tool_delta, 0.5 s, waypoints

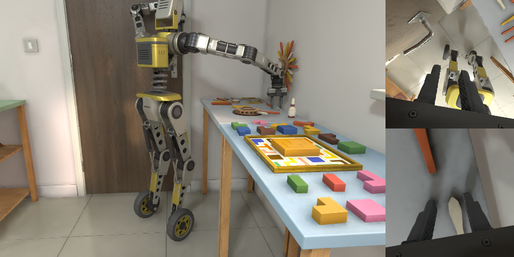R 529 300 1682, 8 99 10, 100 -7 -1, 41. L -110 -155 2034, 0 100 0, 71 0 -70, 28. Base. Camera 1145, 0 26 97, 100 0 0

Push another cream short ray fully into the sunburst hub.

R501500492500500501459 L500501500500500500500 B500501501
